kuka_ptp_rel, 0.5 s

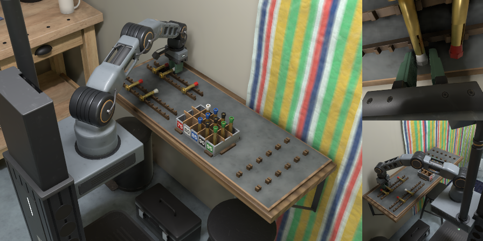R joints -22 66 53 0 62 23, 627 231 36, -1 0 -100, 2 100 0, 24. Torso joints 541. Base. Camera -535 -1077 1216, 51 56 -65, 74 -67 1

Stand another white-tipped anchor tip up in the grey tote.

PTP_REL {A1 0.03, A2 0.59, A3 -0.66, A4 0.11, A5 0.40, A6 -0.18}
GRIP(18.2)
